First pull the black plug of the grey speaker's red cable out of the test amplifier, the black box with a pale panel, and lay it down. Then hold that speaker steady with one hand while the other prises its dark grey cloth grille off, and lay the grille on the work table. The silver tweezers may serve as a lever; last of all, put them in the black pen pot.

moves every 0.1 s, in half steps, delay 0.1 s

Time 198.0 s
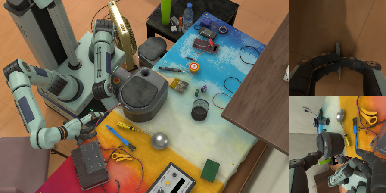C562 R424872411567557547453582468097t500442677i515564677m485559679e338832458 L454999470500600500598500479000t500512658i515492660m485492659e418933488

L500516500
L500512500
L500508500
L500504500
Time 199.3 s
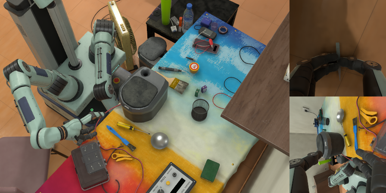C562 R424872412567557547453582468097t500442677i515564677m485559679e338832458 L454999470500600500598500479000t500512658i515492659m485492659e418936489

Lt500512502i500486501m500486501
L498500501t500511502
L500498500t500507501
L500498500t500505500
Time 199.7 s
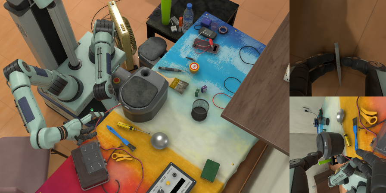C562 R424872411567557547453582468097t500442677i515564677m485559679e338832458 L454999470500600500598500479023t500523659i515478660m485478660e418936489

L500498500
Lt500499500
Lt500498500
hold
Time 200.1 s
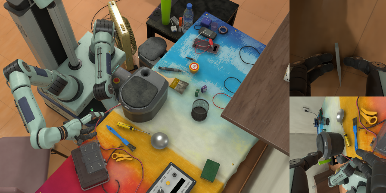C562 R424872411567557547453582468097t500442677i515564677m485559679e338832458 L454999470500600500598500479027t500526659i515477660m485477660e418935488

hold
hold
L499498488
L497498480500498500500
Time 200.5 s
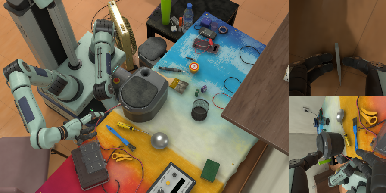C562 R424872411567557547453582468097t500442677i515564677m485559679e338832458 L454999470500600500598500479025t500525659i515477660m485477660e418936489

L493498475500496500500
L493498475
L496498475500496500500
L497498480
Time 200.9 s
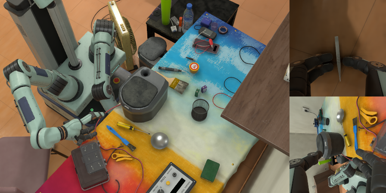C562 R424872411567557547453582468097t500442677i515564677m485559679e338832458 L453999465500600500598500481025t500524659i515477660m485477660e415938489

L497500487
hold
hold
hold
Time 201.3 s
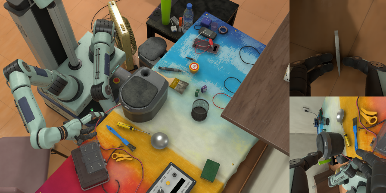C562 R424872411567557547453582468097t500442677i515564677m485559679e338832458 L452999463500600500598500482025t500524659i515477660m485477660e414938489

L500502500
L500504500
L500506500
L500504500
hold
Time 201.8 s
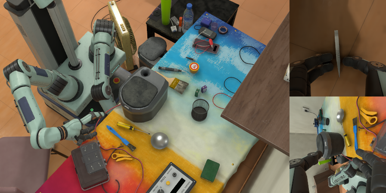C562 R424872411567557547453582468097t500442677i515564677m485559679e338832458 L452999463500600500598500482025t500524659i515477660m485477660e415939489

hold
Lt500497500i500504500m500503500
Lt500495500i500505500m500505500
Li500505500
Lt500496500i500505500m500505500
Lt500497500i500505500m500505500
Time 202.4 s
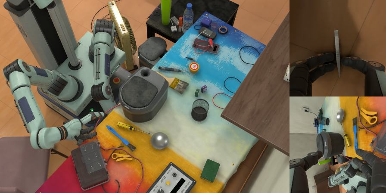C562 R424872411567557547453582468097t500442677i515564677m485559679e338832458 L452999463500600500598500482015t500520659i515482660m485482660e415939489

Lt500497500i500505500m500505500
Lt500497500i500505500m500505500
Lt500496500i500505500m500505500
Lt500496500i500505500m500505500
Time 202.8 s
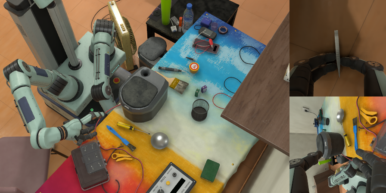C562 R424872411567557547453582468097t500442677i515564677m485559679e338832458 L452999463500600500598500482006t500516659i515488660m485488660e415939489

Lt500496500i500505500m500505500
Lt500501500i500501500m500501500
L500502500t500498499i500502499m500501499
Lt500496496i500503497m500503497
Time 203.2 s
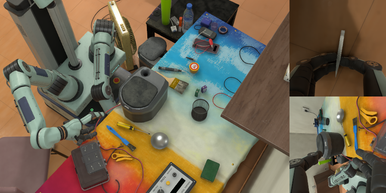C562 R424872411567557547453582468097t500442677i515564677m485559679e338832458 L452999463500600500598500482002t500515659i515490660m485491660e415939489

Lt500493496i500505497m500504497
hold
Li500506498m500505499
Lm500505498
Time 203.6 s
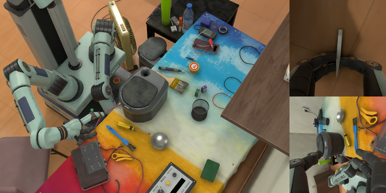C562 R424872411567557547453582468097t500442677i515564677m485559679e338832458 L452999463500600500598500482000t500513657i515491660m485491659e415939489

Li500506497
hold
L500500500
L500496500
L500492500
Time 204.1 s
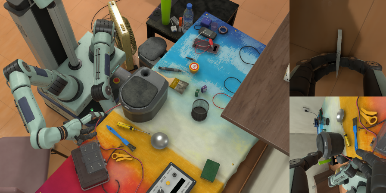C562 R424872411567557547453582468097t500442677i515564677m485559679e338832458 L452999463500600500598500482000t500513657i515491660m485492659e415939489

L500486500
L500482500
L500476500
L500474500
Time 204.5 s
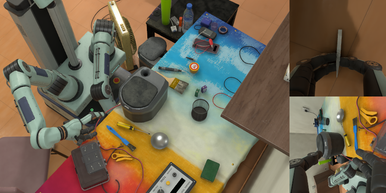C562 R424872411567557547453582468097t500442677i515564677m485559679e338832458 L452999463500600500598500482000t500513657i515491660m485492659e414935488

L500482500
hold
hold
hold
L483494508
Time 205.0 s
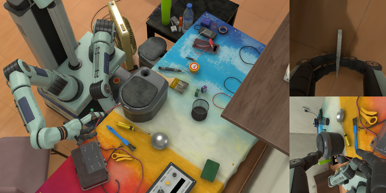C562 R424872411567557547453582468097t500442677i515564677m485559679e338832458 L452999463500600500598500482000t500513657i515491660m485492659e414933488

L463486518
L440476531
L425466537
L421450538
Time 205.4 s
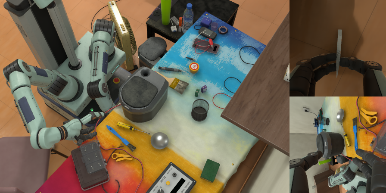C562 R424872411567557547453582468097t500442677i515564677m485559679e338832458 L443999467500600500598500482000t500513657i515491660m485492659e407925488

L428434535
L447414526t500495499i500506496
L467400516e457406520
L480392507e460406526
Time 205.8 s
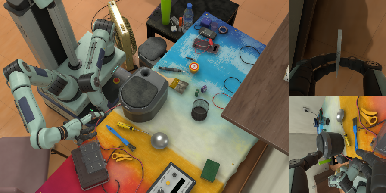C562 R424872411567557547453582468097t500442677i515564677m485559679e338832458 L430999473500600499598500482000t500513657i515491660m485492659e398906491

L491390505e463408531
L497388502e467410536
L498388501e468414540
L500388503e466418544
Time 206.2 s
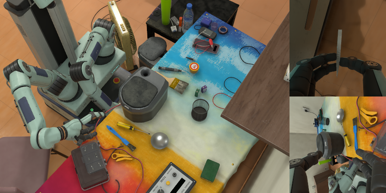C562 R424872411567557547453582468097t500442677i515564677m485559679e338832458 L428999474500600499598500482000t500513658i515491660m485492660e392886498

L499390506e467422548
L497390512e466424554
L496392521e467426558
L495398526
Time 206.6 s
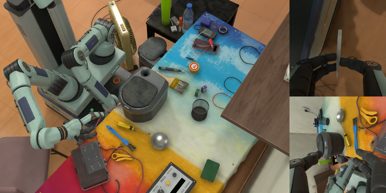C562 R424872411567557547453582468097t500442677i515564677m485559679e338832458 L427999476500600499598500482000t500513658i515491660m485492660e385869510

L494410528
L496432524
L498456517
L500478507
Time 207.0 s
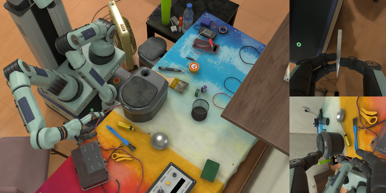C562 R424872411567557547453582468097t500442677i515564677m485559679e338832458 L425996482500600499598500482000t500513658i515491660m485492660e381859520

hold
hold
hold
L500500500
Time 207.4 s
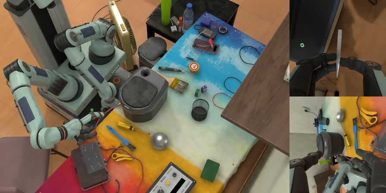C562 R424872411567557547453582468097t500442677i515564677m485559679e338832458 L425995482500600500598500482000t500513658i515491660m485492660e381858521

R500496500 L500496500
R500488500e500490500 L500490500e498490501
R500480500e500478500 L500480500t500496499i500507495e500480500
R500474500e500470500 L500472500e499472498
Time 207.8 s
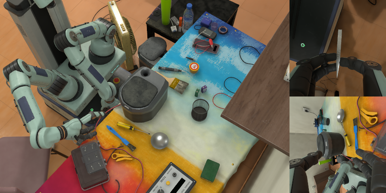C562 R424869411567557547453582468097t500442677i515564677m485559679e338830458 L425992482500600500598500482000t500513658i515491660m485492660e381856521

R500468500e500464500 L500468500e500466500
R501458502e500460500 L500460500e500460500
R501452502e500458500 L500452500e500454503
R500446500e500458500 L500446500e498450507
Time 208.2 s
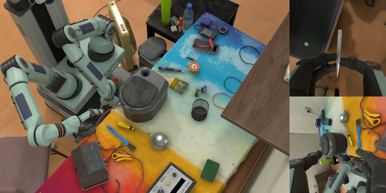C562 R424861412567557547453582468097t500442677i515564677m485559679e338822458 L425984482500600500598500482000t500513658i515491660m485492659e381848521

R500448500e500458500 L500448500e498452507
R500454500e500458500 L500456500e498456501
R500460500e500458500 L500460500e499460498
R500460500e500458500 L500460500e500458500
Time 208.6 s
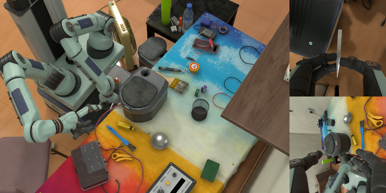C562 R424851411567557547453582468097t500442677i515564677m485559679e338813458 L425974482500600500598500482000t500513658i515491660m485492659e380839522

R501460502e500458500 L500460500e500458500
R501458502e500458500 L500458500e500458500
R500458500e500458500 L500460500e500458500
R500456500e500458500 L500458500e498458501
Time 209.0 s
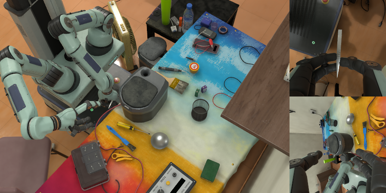C562 R424841412567557547453582468097t500442677i515564677m485559679e338804458 L425964482500600500598500482000t500513658i515491660m485492659e381830522

R500458500e500458500 L501458502e500458500
R500460500e500458500 L501458502e500458500
R500462500e500458500 L500460500e500458500
R500456500e500458500 L500458500e498458501
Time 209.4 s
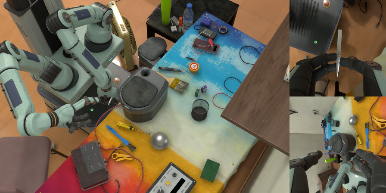C562 R424832411567557547453582468097t500442677i515564677m485559679e338796458 L425956482500600500598500482000t500513658i515491660m485492659e381821522

R500456500e500458500 L500458500e498458501
R500458500e500458500 L500458500e500458500
R500460500e500458500 L500460500e500458500
R500460500e500458500 L500460500e500458500
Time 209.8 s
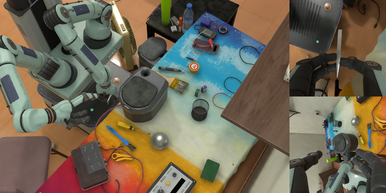C562 R424824411567557547453582468097t500442677i515564677m485559679e338787458 L425948482500600500598500482000t500513658i515491660m485492659e381812522

R500458500e500458500 L500458500e500458500
R500458500e500458500 L500458500e500458500
R500458500e500458500 L500456500e498458501
R501460502e500458500 L500460500e500458500
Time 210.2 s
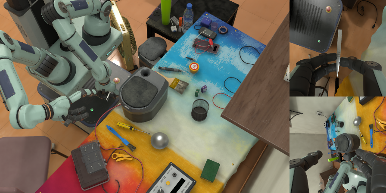C562 R424816411567557547453582468097t500442677i515564677m485559679e338778458 L425939482500600500598500482000t500513658i515491660m485492659e380803522

R501458502e500458500 L500460500e500458500
R500458500e500458500 L500458500e500458500
R500456500e500458500 L500454500e498456501
R500458500e500458500 L500458500e500458500
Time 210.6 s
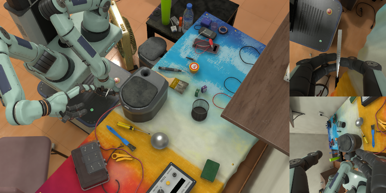C562 R424806411567557547453582468097t500442677i515564677m485559679e338769458 L425929482500600500598500482000t500513658i515491660m485492659e380795522

R500458500e500458500 L500460500e500458500
R500458500e500458500 L500458500e500458500
R501458502e500458500 L500456500e500458500
R501458502e500458500 L500458500e500458500
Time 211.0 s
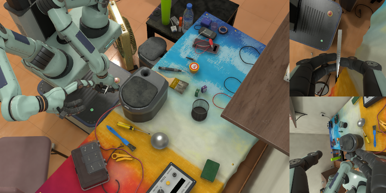C562 R424798411567557547453582468097t500442677i515564677m485559679e338760458 L425921482500600500598500482000t500513658i515491660m485492659e380786522

R500460500e498458501 L500462500e499460498
R500464500e498458501 L500466500e502462496
R500472500e500460500 L501472502e502466493
R500480500e500470500 L501478502e502474496
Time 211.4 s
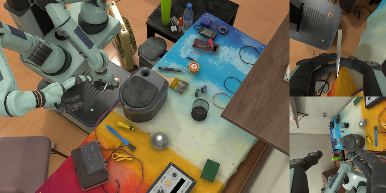C562 R424791411567557547453582468097t500442677i515564677m485559679e338752458 L425914482500600500598500482000t500513658i515491660m485492659e381778521

R498488501e500484500 L500486500e500486500
hold
L500498500
hold
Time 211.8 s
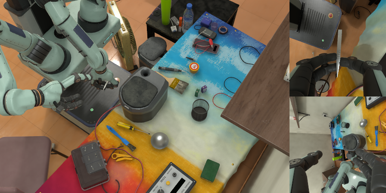C562 R424789412567557547453582468097t500442677i515564677m485559679e338750458 L425912482500600500598500482000t500513658i515491660m485492659e381776520

hold
Rt500498500i500502500m500502500
Rt500479499i500517498m500520498
Rt500453490i500541491m500542491
Rt500448483i500548485m500547487
Rt500461483i500534487m500536487
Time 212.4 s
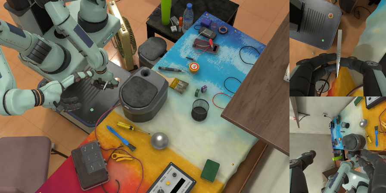C562 R424789412567557547453582468152t500402670i515598671m485594673e338750458 L425912482500600500598500482000t500513658i515491660m485492659e381776521

Rt500480488i500519490m500524487
Ri500509494
Rt500496497
Rt500497497
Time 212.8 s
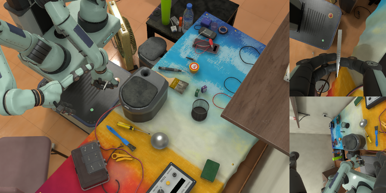C562 R424789412567557547453582468152t500382658i515617661m485617661e338750458 L425912482500600500598500482000t500513658i515491660m485492659e381776521

Rt500499498
Rm500501499
Le514490502
Le527484502
